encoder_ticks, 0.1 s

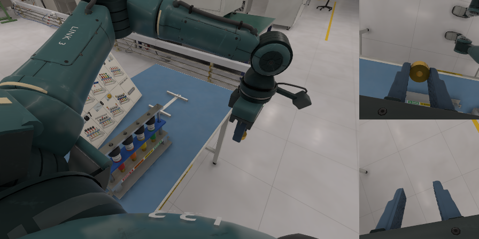R joints 91 89 -85 125 71 -74 -132, 432 -398 304, 49 -9 -86, -18 -98 0, 42. L joints 109 30 -107 106 104 -79 162, 423 91 276, 0 0 -100, -100 0 0, 27. Torso joints 479. Base. Head 36 45. Camera 95 48 610, 58 42 -70, 59 -81 0
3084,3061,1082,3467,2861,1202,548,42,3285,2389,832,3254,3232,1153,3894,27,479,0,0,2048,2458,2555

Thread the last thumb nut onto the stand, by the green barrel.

3084,3062,1082,3467,2862,1203,547,42,3256,2272,854,3113,3239,1146,3875,0,479,0,0,2048,2458,2555
